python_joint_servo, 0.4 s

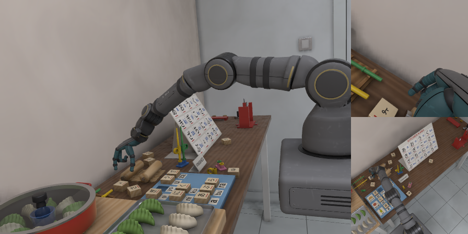R joints 9 73 -11 49 -126 -31 143, 700 -73 73, 3 28 -96, 99 -10 0, 39, tips 13 4 105, 12 75 106, 5 37 62. Torso joints 590. Base. Camera 153 733 404, 37 -91 -18, -93 -36 -10
arm.servo_j([0.150, 1.266, -0.190, 0.849, -2.206, -0.546, 2.492])
arm.gripper.move(0.039)
arm.move_thumb(0.013, 0.004, 0.105)
arm.move_index(0.012, 0.075, 0.106)
arm.move_middle(0.005, 0.037, 0.062)
torso.move(0.590)
base.move(0.000, 0.000, 0.000)

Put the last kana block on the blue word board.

arm.servo_j([0.141, 1.289, -0.193, 0.833, -2.204, -0.532, 2.496])
arm.gripper.move(0.037)
arm.move_thumb(0.013, 0.007, 0.105)
arm.move_index(0.012, 0.074, 0.106)
